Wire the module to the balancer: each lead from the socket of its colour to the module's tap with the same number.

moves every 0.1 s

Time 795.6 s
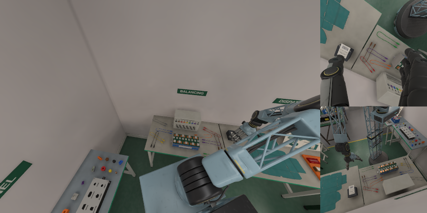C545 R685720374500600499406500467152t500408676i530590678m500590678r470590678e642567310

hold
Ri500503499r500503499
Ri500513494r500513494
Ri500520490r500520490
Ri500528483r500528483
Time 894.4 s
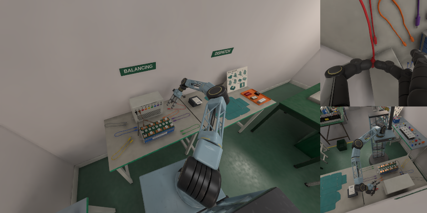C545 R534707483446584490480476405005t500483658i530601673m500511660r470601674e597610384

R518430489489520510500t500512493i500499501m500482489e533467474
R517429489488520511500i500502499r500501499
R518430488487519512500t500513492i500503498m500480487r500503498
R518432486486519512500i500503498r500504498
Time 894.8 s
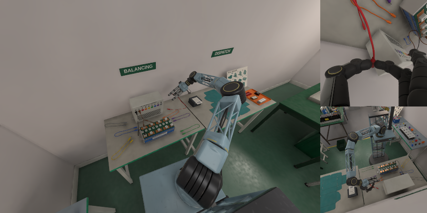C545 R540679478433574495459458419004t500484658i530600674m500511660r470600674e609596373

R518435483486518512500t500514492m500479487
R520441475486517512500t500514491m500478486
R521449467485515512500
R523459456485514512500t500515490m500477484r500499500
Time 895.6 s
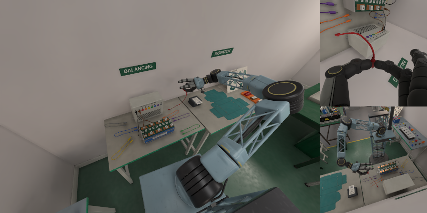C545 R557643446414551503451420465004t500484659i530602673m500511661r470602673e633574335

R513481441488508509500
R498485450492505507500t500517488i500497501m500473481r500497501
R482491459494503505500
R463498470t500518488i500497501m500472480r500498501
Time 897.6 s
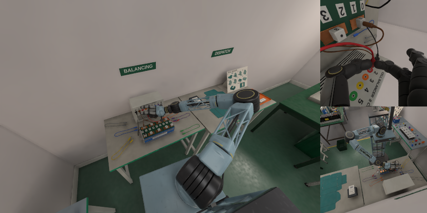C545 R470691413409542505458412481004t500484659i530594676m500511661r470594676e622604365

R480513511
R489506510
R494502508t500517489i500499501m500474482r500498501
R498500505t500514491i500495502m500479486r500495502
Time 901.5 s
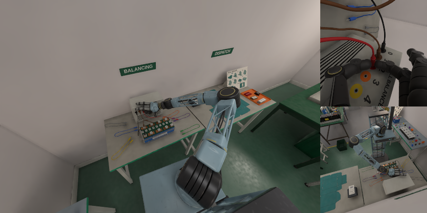C545 R458695431410543505457412480007t500482659i530595676m500512660r470594676e608609377

R498501494t500493500i500509496m500508500r500509496
R498502492i500519490m500506500r500517491
R499501493t500497499i500522486r500517490
Rt500501499i500518487r500516489
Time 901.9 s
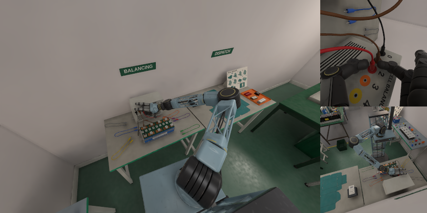C545 R457696428410543505457412480019t500477658i530614666m500519661r470610668e608610377

Rt500503500i500511491m500500499r500514489
Rt500503500i500508494r500511491
Ri500505496r500507494
Rr500504497
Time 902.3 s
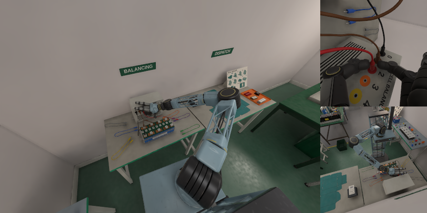C545 R457696428410543505457412480016t500479658i530624657m500518660r470624658e608610377

Rt500500499m500497501
Rt500499500m500496501
Rm500495500
Rm500494500
Rm500495500
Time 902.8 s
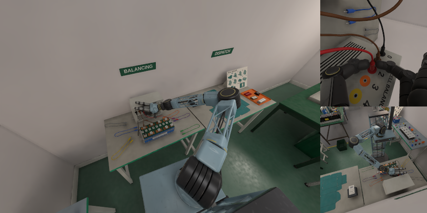C545 R457696428410543505457412480012t500478658i530624657m500513660r470625657e608610377

Rm500495500
Rt500504498m500495497
Rt500511494i500495504m500485490r500495504
Rt500518490i500493506m500476482r500493506
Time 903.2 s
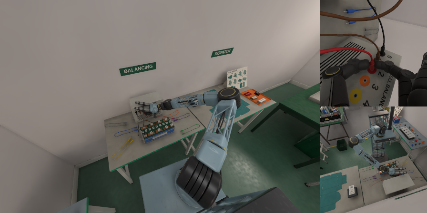C545 R457696428410543505457412480007t500480657i530623658m500510660r470624658e608610377

Rt500519489i500493506m500474480r500493506
Ri500492506m500473481r500492506
Ri500492506r500492506
Ri500492506r500492506
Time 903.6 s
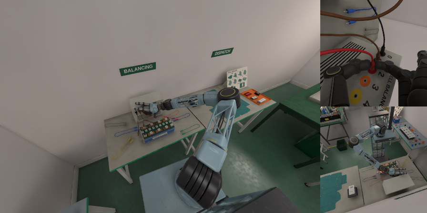C545 R457696428410543505457412480005t500482656i530614666m500510659r470614666e608610377

Ri500492505r500492505
Ri500492505r500492505
Ri500493504r500493504
R500500500i500493504r500492504
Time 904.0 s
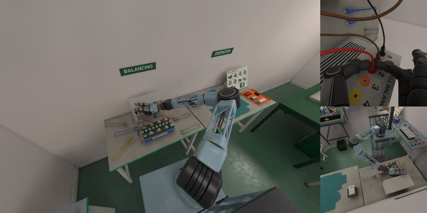C545 R457696428410543505457412480005t500482656i530605672m500510659r470605672e608610377

R499500502
R497500504t500517491i500496502r500495503
R496500507i500497501r500495502
R495500510
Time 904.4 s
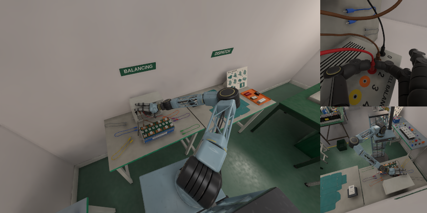C545 R456696429410543505457412480005t500482656i530599675m500510659r470598675e607610378

R493501514i500497501
R493500514t500517491i500497501
hold
hold
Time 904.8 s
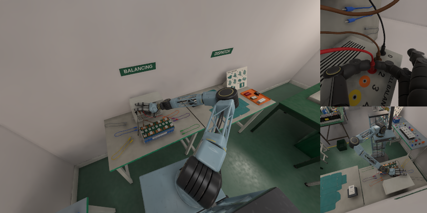C545 R455696430410542505458412481005t500482655i530595676m500510658r470595676e606611379

hold
R495500511t500509496m500485492
R496500509t500501500m500499500
R497500507t500499500
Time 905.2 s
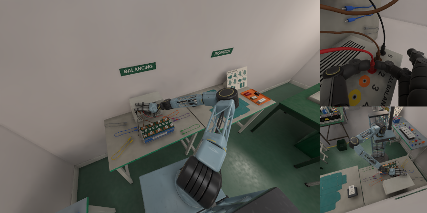C545 R456696430410542506457412481006t500481656i530595676m500510658r470595676e607611379

R498501504m500499500
R500500499t500500499m500499499
R502500497t500499500m500500499
R505498497t500496500m500503499
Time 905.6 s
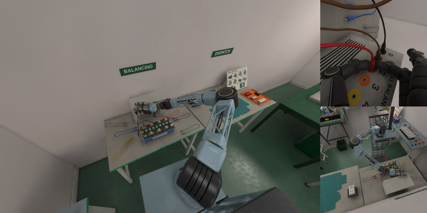C545 R456696430410543505457412480010t500479656i530595676m500512659r470595676e607610378

R510495497
R518489498499500499500m500503499
R524484496498501498500t500499501i500511494m500504501r500511494
R531478492495503494500t500500501i500517491m500505502r500517491e511455480
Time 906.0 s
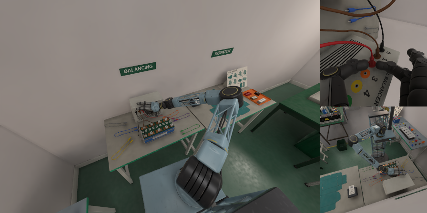C545 R462692429410544505456412482016t500476656i530597675m500515658r470597675e610605374

R534476488493504490500t500501502i500517490r500517490e506443477
R533478488491506488500t500502501i500515490m500503501r500515490e497434477
R529483487489507487500i500513490r500513490e488434479
R527486488489507486500i500510492e481435479
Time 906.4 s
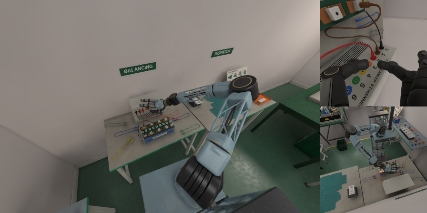C545 R475685424418557507442418496019t500477657i530617663m500519660r470617663e611581365

R527488488489508485500i500507495r500507495e475437479
R528490489488509484500i500504497r500504497e471439479
R529491489487510483500e467440478
R533493490487513482500e463444478
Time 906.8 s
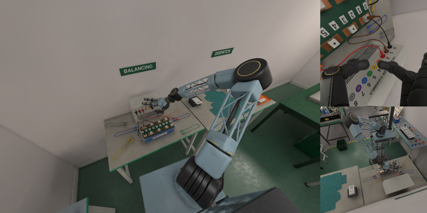C545 R487681420433574505427433517019t500478657i530625657m500520660r470623658e601557357

R535495491487516481500r500502498e460447477
R540499492487519480500e457452479
R543503495487522479500e455459482
R545508498488525479500e450465487
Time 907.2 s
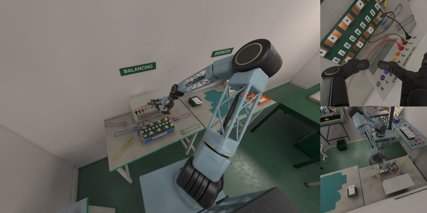C545 R504680416456590505422459547019t500478657i530625657m500520660r470622659e586538348

R545512501489526480500e448473494
R544517504491527482500e451482501
R544521509493528484500e455490508
R545528513495530486500e458500516
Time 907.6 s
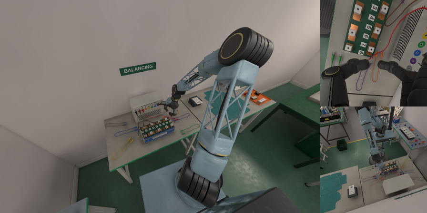C545 R522687418480598505439484577019t500478657i530625657m500520660r470622659e569531348

R544535518497531487500e462509524
R541542522498531490500e468519532
R538546526500529493500e474527537
R531548526501525495500e480531538
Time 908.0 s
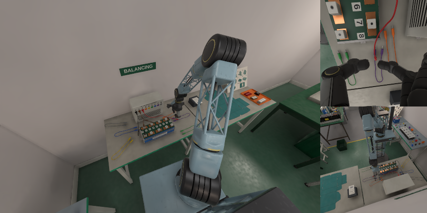C545 R539702426495600506475493597019t500478657i530625657m500520660r470622659e558538359

R524547524501520496500
R515541519501514498500
R509532512501508499500
R504520506502504499500
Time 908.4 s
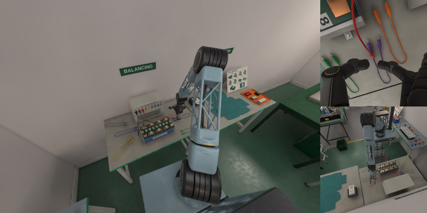C545 R546718433499600507496493600019t500478657i530625657m500520660r470622659e555550371

hold
hold
hold
hold
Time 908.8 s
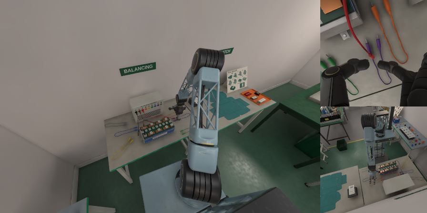C545 R547720434500600508498492600019t500478657i530625657m500520660r470622659e553551372

hold
hold
R502504499499495502500t500503500m500497500r500502498
R504509499499489505500t500503499i500498502m500495498r500501499
R509517498499483507500t500501500i500499500m500499500r500502498e546519503
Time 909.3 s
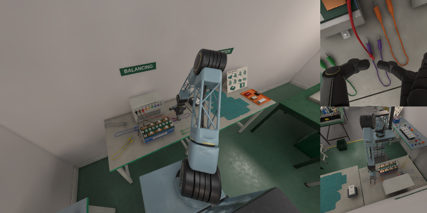C545 R547722434497600507491493599015t500479657i530625657m500518659r470622660e559553373

R510522498499479509500t500501500m500498500e550525504
R507524498499482508500t500505498i500497502m500492497r500500499
R505523499500488506500t500499500i500503497m500500501r500503497
R502520499500494503500t500500501i500503497r500505496
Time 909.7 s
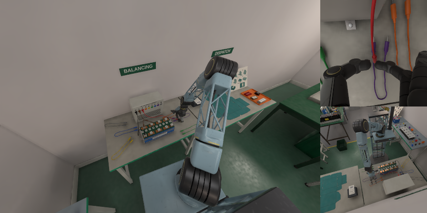C545 R549730433485599504468492595008t500482656i530618663m500513658r470619662e575562375

R500516499i500507494r500503497
R499511500m500503501r500505496
R500508500
Ri500504496
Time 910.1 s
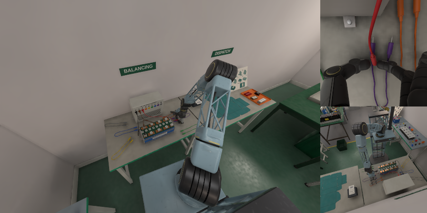C545 R550736433484599503467492594014t500480658i530623659m500518660r470624658e577567377

Ri500502498
Ri500502498
Ri500504497
Rm500499500
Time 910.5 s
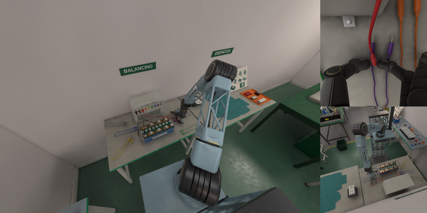C545 R550736433484599503467491594014t500480658i530623659m500518660r470625657e577567377

Rt500504500i500502498m500500501
Rt500505500m500499500
Rm500500499
Rt500504500m500500499
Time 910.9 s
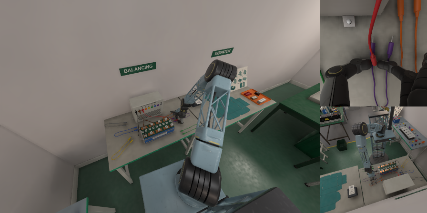C545 R550736433484599503467491594011t500484658i530625657m500518660r470625657e577567377

Rt500504500
Rt500499500m500499500
Rt500505496i500496503m500488495r500497503
Rt500512491i500493506m500477487r500493506
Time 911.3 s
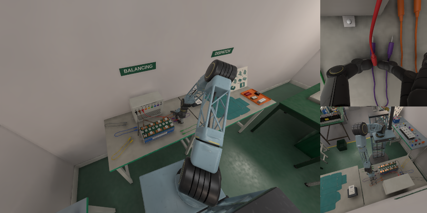C545 R550736433484599503467491594009t500486658i530624657m500517660r470624657e577567377

Rt500517488i500493506m500471481
Rt500517488i500492506r500492506
Rt500517489i500492506m500474483r500492506
Rt500517489i500492506r500492506
